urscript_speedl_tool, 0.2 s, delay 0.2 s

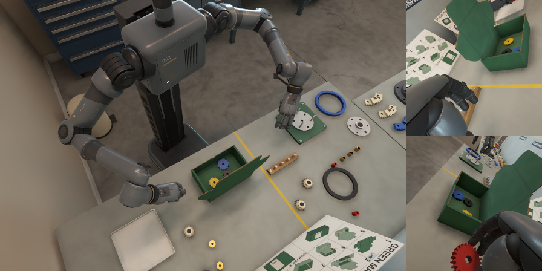R -113 908 221, 0 100 0, 96 0 28, 43, tips 16 15 123, 26 77 125, 6 72 124, -13 42 57. L 368 878 569, 1 100 -1, 24 1 97, 75, tips 17 -1 124, 28 -93 125, 6 -93 124, -17 -93 121. Base. Camera 1892, 1 88 47, 100 -2 0

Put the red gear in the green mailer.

speedl(in_tool([0.099, 0.219, 0.001, 0.02, 0.01, 0.12]), a=5) # right
rq_move(180) # right
set_thumb([0.007, 0.004, 0.001]) # right
set_index([0.000, 0.000, 0.000]) # right
set_middle([0.000, 0.000, 0.000]) # right
set_ring([-0.001, 0.009, -0.007]) # right
speedl(in_tool([0.000, 0.000, 0.000, 0.00, 0.00, 0.00]), a=5) # left
rq_move(55) # left
set_thumb([0.000, 0.000, 0.000]) # left
set_index([0.000, 0.000, 0.000]) # left
set_middle([0.000, 0.000, 0.000]) # left
set_ring([0.000, 0.000, 0.000]) # left
set_base([0.000, 0.000, 0.00])
